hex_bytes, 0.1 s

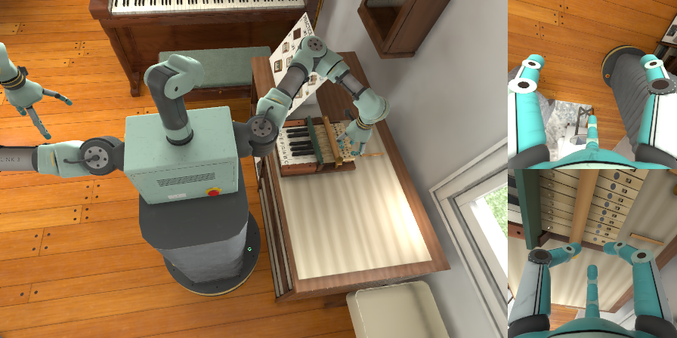R 433 946 618, 0 100 -1, 100 0 -10, 39, tips 0 -28 147, 24 14 146, -24 14 146. L -651 782 599, 0 100 0, 64 0 77, 142, tips 0 82 147, 71 -41 147, -71 -41 147. Base. Camera 1082, 4 88 47, 100 -5 0

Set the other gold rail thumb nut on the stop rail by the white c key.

8518597FF8017FF656B90800800800800800800800800800800800800800800800000800800800800800800800800800800800800
